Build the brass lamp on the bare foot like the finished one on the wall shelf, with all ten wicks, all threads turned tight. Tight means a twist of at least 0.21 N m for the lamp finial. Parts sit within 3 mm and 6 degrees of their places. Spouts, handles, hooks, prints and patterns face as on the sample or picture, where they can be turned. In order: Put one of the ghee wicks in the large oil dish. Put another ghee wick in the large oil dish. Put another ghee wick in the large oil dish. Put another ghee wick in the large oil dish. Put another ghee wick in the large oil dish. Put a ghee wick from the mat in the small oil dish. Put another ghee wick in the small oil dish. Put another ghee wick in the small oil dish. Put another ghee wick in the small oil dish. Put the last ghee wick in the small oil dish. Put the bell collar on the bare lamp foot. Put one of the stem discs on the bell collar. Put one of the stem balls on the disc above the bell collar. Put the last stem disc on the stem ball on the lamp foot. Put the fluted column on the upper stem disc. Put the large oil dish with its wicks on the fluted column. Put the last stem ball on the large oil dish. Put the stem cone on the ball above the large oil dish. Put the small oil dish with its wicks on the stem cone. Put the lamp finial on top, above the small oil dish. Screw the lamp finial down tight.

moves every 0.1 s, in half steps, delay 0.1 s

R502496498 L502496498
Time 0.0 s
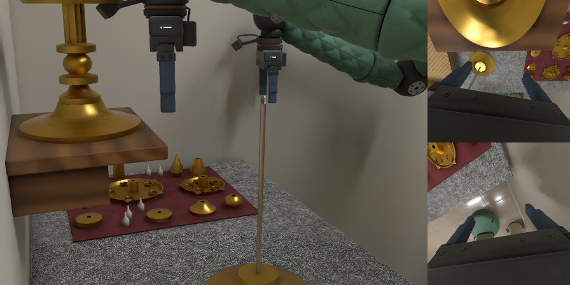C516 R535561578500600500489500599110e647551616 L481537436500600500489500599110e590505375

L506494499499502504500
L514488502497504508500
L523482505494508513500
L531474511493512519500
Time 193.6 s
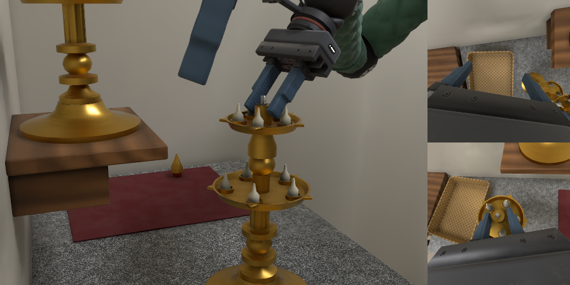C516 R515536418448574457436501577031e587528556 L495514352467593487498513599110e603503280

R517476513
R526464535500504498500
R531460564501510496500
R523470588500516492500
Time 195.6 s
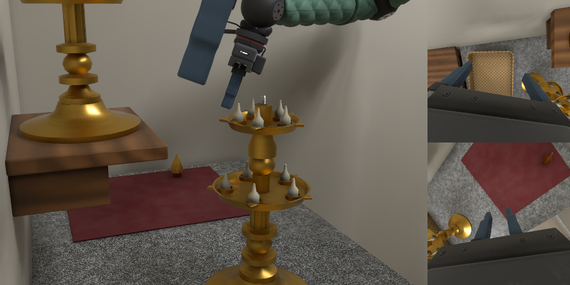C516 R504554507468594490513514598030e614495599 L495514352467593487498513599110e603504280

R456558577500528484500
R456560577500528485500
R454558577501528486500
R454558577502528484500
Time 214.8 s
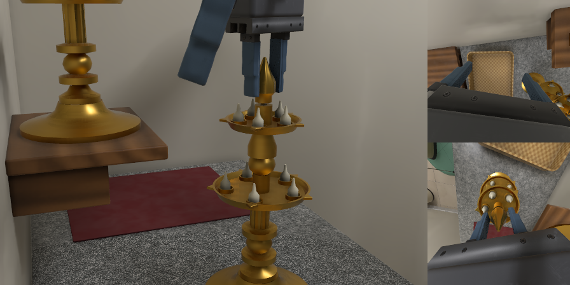C516 R517529419500600500437500423042e540477543 L495514352467593487498513599110e603504280

R502496500500392500500
R502496499500392500500e487472493
R504496501500388500500
R502496499500390500500
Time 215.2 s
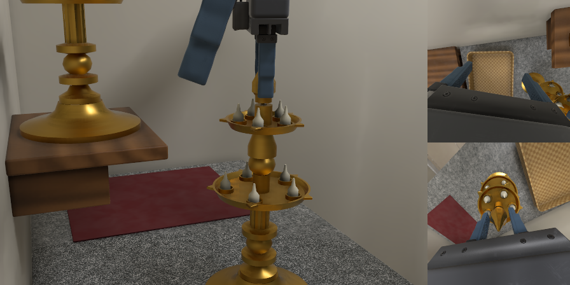C516 R517529419500600500510500400042e538471544 L495514352467593487498513599110e603504280

R502498500500398500500
R502496500500406500500
R502496500500434500500
R504496499498470500500
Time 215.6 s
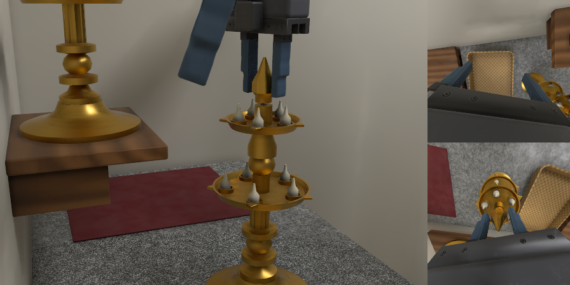C516 R517529419500600500574500433042e537467544 L495514352467593487498513599110e603503280

hold
R504498501500500500500
R502498500500500500460
R502498499500500500460
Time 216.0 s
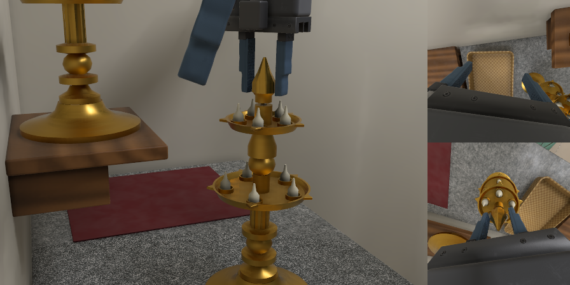C516 R517529419500600500582500443042e537466544 L495514352467593487498513599110e603503280

R502496499500500500460
R504496499500500500490
R504496499500502500490
R504496499500524500490
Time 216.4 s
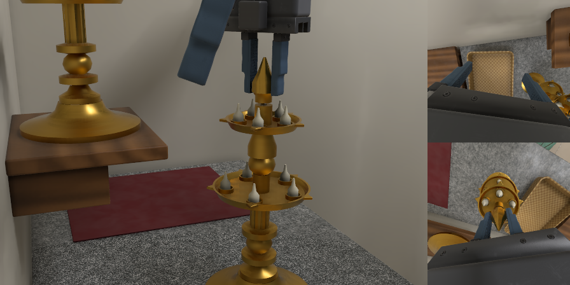C516 R517529419500600500582500443031e537466544 L495514352467593487498513599110e603503280

R504496499500554500500
R504496499500582500500e501518490
R504496499500600500500
R504496499500608500500
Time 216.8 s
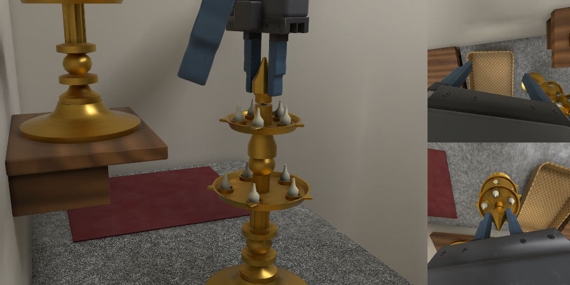C516 R517529419500600500559500419031e537468544 L495514352467593487498513599110e603503280

R504496499500612500500
R504498499500610500500
R504498499500612500500e503526488
R504498499500612500500
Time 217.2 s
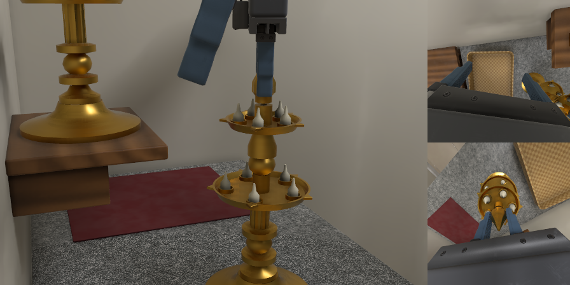C516 R517529419500600500486500401031e539474544 L495514352467593487498513599110e603503280

R504498499500612500500
R504498499500610500500
R504496499500610498500
R504496499500612498500
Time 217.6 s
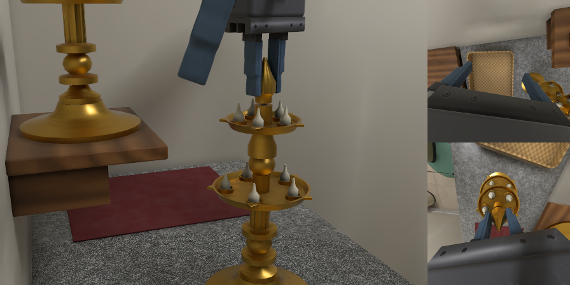C516 R517529419499600500420500440031e540479543 L495514352467593487498513599110e603504280

R504496499500612500500e507530487
R504498499500612500500
R504498499500612500500
R504498499500610500500
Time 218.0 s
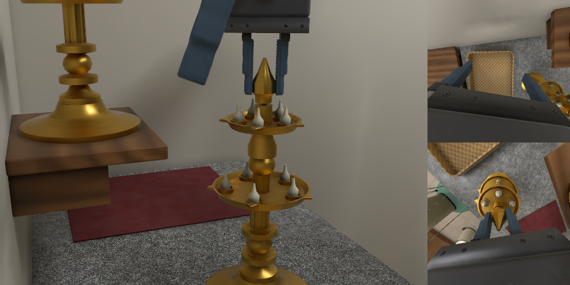C516 R517529419500600500401500515031e543485542 L495514352467593487498513599110e603503280

R504498499500610500500
R504498499500612500500e510536484
R504498499500610500500
R504498499500612500500
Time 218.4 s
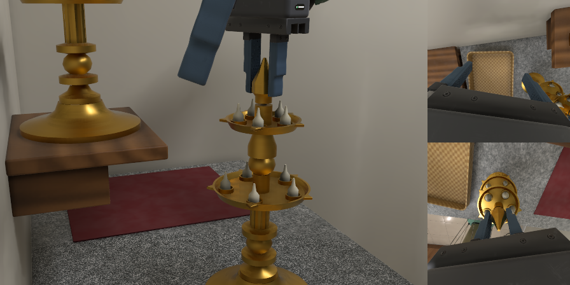C516 R517529419500600500440500580031e545492541 L495514352467593487498513599110e603503280

R504498499500612500500
R504498499500612500500
R504498499500612500500e516542479
R504498499500612500500
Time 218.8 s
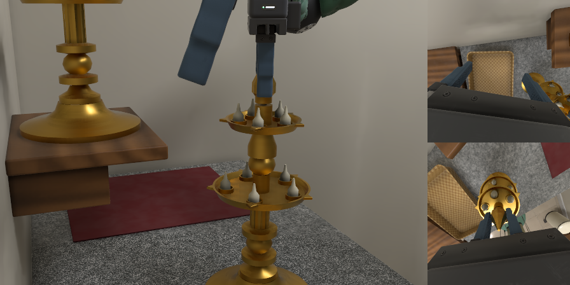C516 R517529419500600500514500599031e549500538 L495514352467593487498513599110e603503280

R504498499500610500500
R502498499500604500500e503512488
R504498499500594500500e482468506
R504498499500566500500e480466507
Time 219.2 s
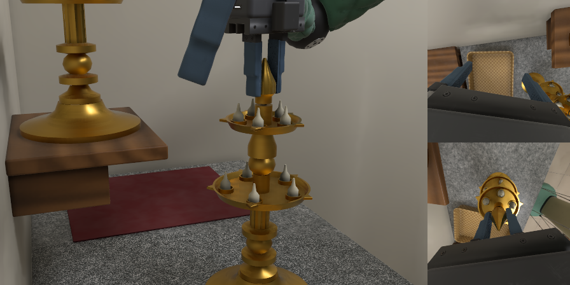C516 R517530419500600500579500561031e552507536 L495514352467593487498513599110e603504280

R504498501500532500500
hold
hold
R504498499500500500510
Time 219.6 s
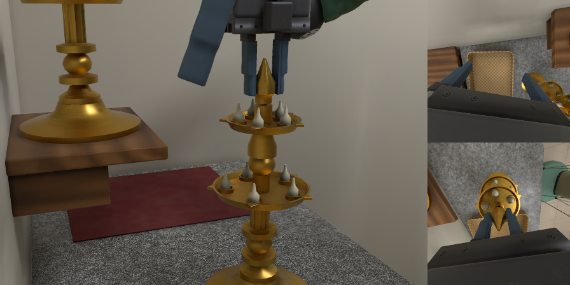C516 R517530419500600500594500535031e550503538 L495514352467593487498513599110e603504280

hold
hold
R502496500
hold
R500496500500478500500
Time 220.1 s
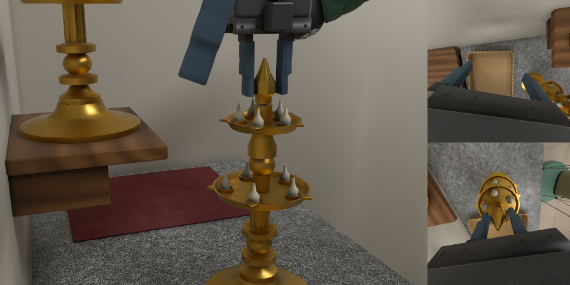C516 R517530419500600500594500535041e550503537 L495514352467593487498513599110e603504280

R502498500500444500500
R502496500500416500500
R502496500500400500500
R502496500500394500500e480458507
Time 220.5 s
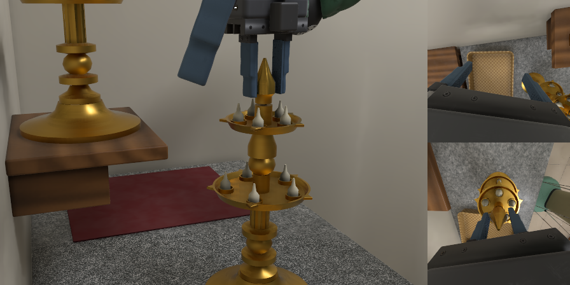C516 R517530419500600500576500565041e548499538 L495514352467593487498513599110e603504280

R502498500500388500500
R502498500500390500500
R502498500498390500500
R502496500498392500500
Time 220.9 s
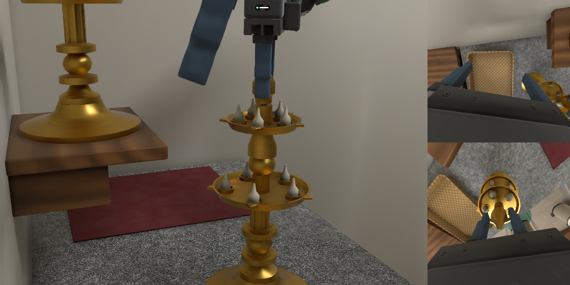C516 R517530419500600500509500600041e545491541 L495514352467593487498513599110e603503280

R504496501500392500500e484466500
R504496501500390500500
R502496500500392500500
R502498500500390500500
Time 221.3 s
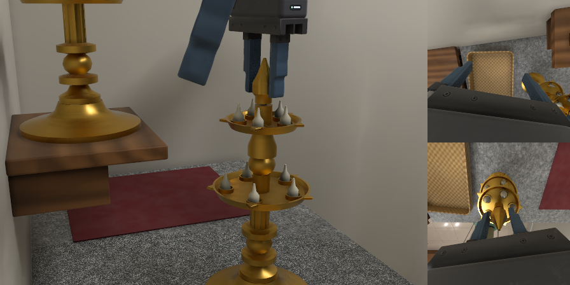C516 R517530419500600500436500577041e542484542 L495514352467593487498513599110e603503280

R502498500500390500500e484470496
R502496500500392500500
R502496500500392500500
R504496499500388500500
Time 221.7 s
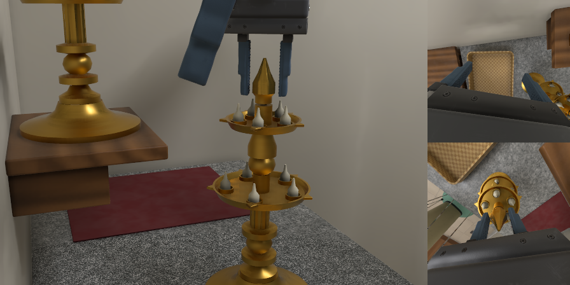C516 R517530419500600500401500510041e540478543 L495515352467593487498513599110e603504280

R502496500500390500500e487472493
R502498500500392500500
R502496500500392500500
R504498499500392500500
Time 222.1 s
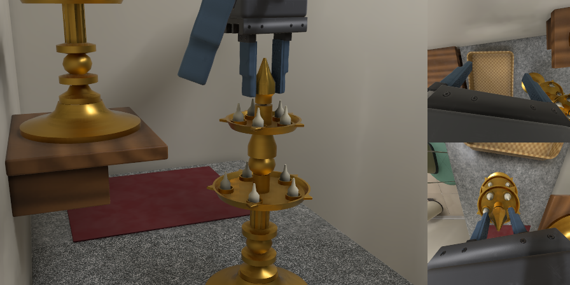C516 R516530419500600500423500436041e538472544 L495514352467593487498513599110e603503280

R502498499500392500500
R502496500500390500500e489476493
R504496501500390500500
R502496500498390500500
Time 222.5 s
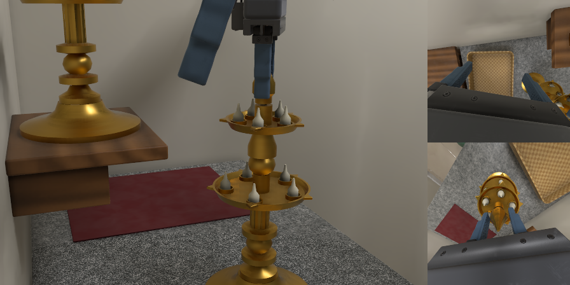C516 R517530419500600501491501400041e537467543 L495514352467593487498513599110e603503280

R504498499498390500500
R502496500500396500500e490478491
R502498499500404500500
R502498499500434500500
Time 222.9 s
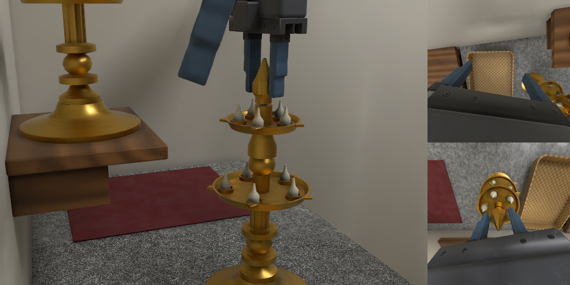C516 R517530419500600500562500422041e535462544 L495514352467593487498513599110e603504280

R502498500500470500500
hold
R504496501
R504496499500500500460
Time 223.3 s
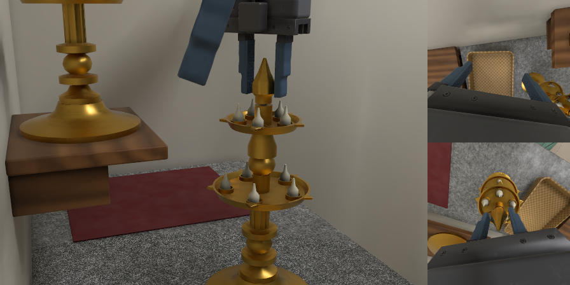C516 R516530419500600500583500444041e535460543 L495514352467593487498513599110e603504280

R502496499500500500460
R502498500500500500464
hold
R502498499500502500500
R502498499500524500500
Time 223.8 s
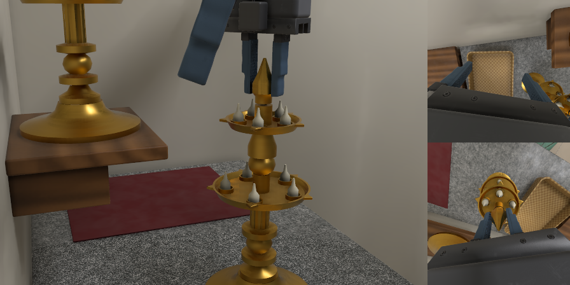C516 R517530419500600500583500444032e535460543 L495514352467593487498513599110e603504280

R502498499500556500500
R502498499500584500500
R502498499500600500500e502522492
R502498499500610500500
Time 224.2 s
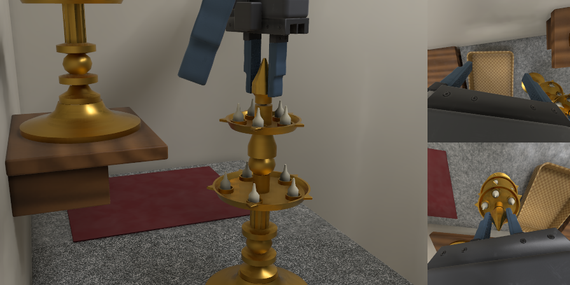C516 R517530419500600500559500419032e535463543 L495514352467593487498513599110e603504280

R502498499500608500500
R502498499500610500500
R502498499500612500500
R502498499500612500500e502524490
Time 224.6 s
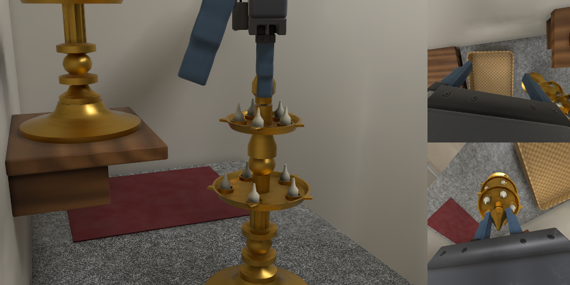C516 R517530419500600500485500401032e537467544 L495514352467593487498513599110e603503280

R502498499500608500500
R502498499500610500500
R504498499502610500500
R504498499500612500500
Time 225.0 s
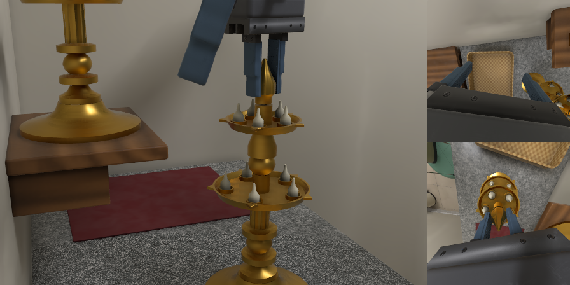C516 R517530419500600500420500440032e538472544 L495514352467593487498513599110e603504280

R504498499500610500500e505528489
R504498499500608500500
R504498499500608500500
R504498499500610500500
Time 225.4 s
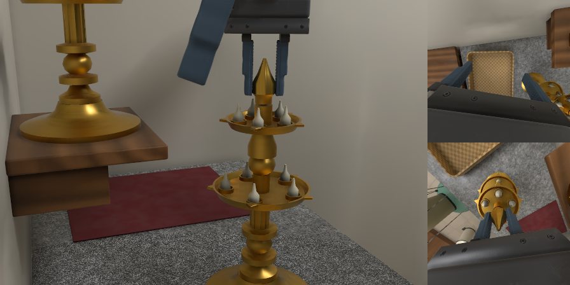C516 R517530419500600500401500515032e540478543 L495514352467593487498513599110e603504280

R504498499500612500500
R504498499500610500500e509532490
R504498499500610500500
R504498499500610500500
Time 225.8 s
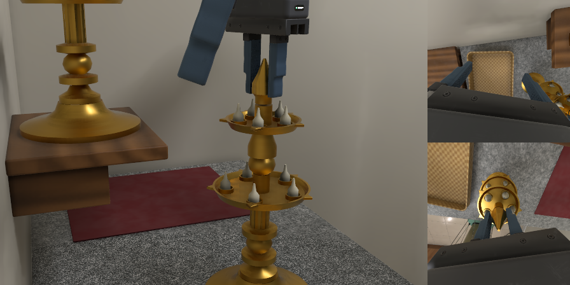C516 R517530419500600500441500581032e542484542 L495514352467593487498513599110e603504280

R504498499500610500500
R504498499500610500500e510536484
R504498499500608500500
R504498499500608500500
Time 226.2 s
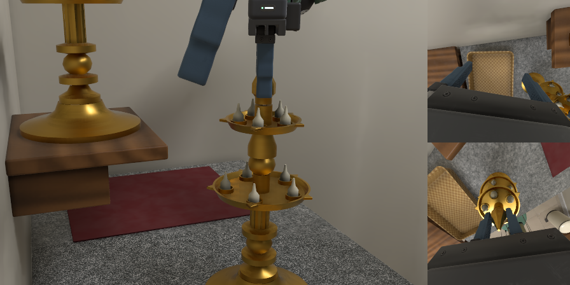C516 R517530419500600500516500599032e545492541 L495514352467593487498513599110e603503280

R504498499500610500500e513538483
R504498499500604500500e501508490
R504498499500594500500e496498493
R504498499500564500500
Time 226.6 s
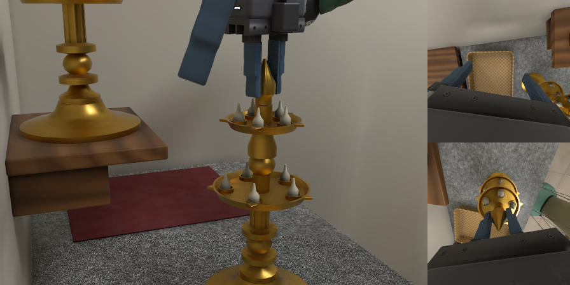C516 R517530419500600500580500560032e547497540 L495514352467593487498513599110e603503280

R504498499500530500500
hold
hold
R502496500500500500500
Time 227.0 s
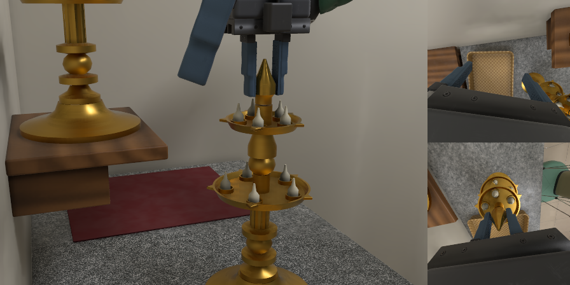C516 R517530419500600500594500534032e548497539 L495514352467593487498513599110e603503280

hold
hold
hold
R502496500500500500510
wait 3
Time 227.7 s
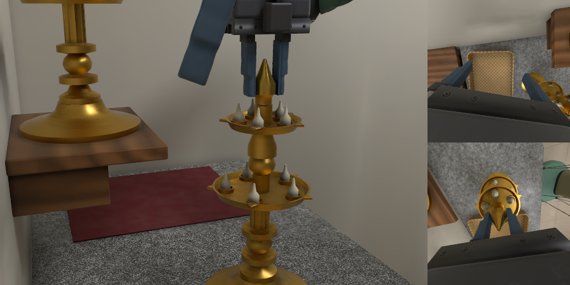C516 R516530419500600500594500534041e548497539 L495514352467593487498513599110e603503280

R504498501500494500500
R504498499500466500500
R502498499500434500500
R502498499500410500500
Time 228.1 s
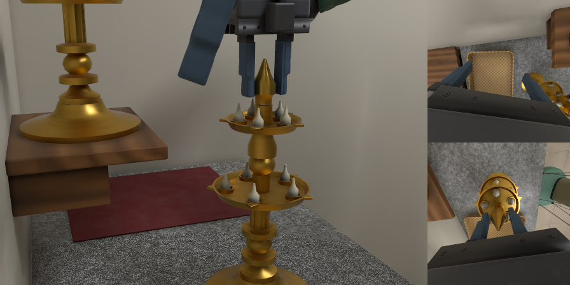C516 R517530419500600500587500549042e547497540 L495514352467593487498513599110e603503280

R504498501500398500500e483464504
R502496500500394500500
R502496500500392500500
R502498500500388500500
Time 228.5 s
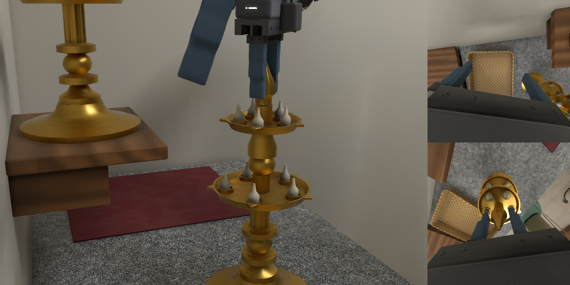C516 R517530419500600500533500594042e544490541 L495514352467593487498513599110e603503280

R502498500500390500500e484466500
R502496500500390500500
R504496501500390500500
R504498501500392500500
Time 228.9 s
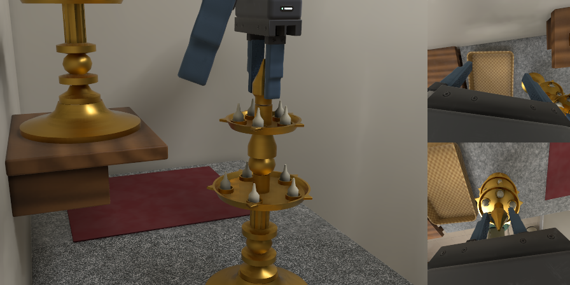C516 R517530419500600500456500590042e542482543 L495514352467593487498513599110e603503280

R502498500500390500500
R502496500500392500500e485470492
R502496499500390500500
R502496500500390500500
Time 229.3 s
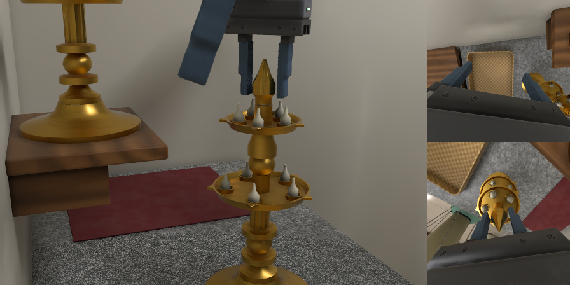C516 R517530419500600500405500532042e540477543 L495514352467593487498513599110e603503280

R502498500500392500500
R504496501500390500500
R504496499500392500500e488474491
R504496499500390500500
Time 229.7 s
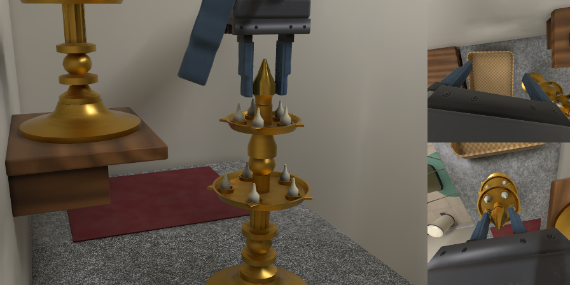C516 R517530419500600500410500457042e538472544 L495514352467593487498513599110e603503280

R502496500500388500500
R502498500500392500500
R502496500500392500500
R502498500500390500500e488476489
